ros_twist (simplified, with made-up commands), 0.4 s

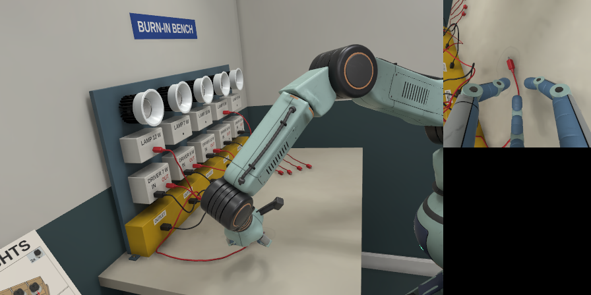R 440 257 863, 10 -71 -70, -10 69 -71, 27, tips 0 -21 147, 19 11 147, -19 11 147. Base. Camera 180 926 1298, 41 -87 -27, -91 -39 -13

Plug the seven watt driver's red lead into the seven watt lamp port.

twist: {linear: {x: 0.017, y: -0.100, z: -0.023}, angular: {x: 0.00, y: 0.00, z: -0.73}}
gripper: {position: 0.029}
thumb: {thumb_x: 0.000, thumb_y: 0.000, thumb_z: 0.000}
index: {index_x: 0.000, index_y: 0.000, index_z: 0.000}
middle: {middle_x: 0.000, middle_y: 0.000, middle_z: 0.000}
cmd_vel: {linear: {x: 0.000, y: 0.000}, angular: {z: 0.000}}
